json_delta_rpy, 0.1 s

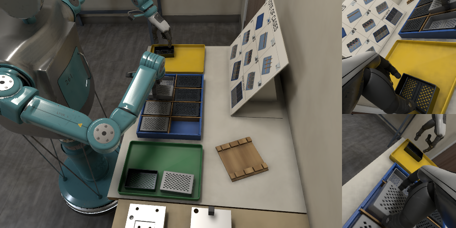R 440 48 57, -5 -9 -99, 0 100 -9, 41, tips 15 8 124, 16 85 126, 6 45 62. L 429 340 66, -1 0 -100, -90 44 1, 37, tips 15 -11 124, 15 -82 126, 6 -43 74. Base. Camera 647 -716 826, -13 63 -76, 99 11 -8

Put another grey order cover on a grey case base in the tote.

{"right": {"position": {"x": -1.1, "y": -1.0, "z": 0.0}, "grip": 0.27}, "left": {"position": {"x": -0.1, "y": -0.4, "z": -3.3}, "rotation": {"roll": -0.1, "pitch": -0.2, "yaw": 1.0}}}
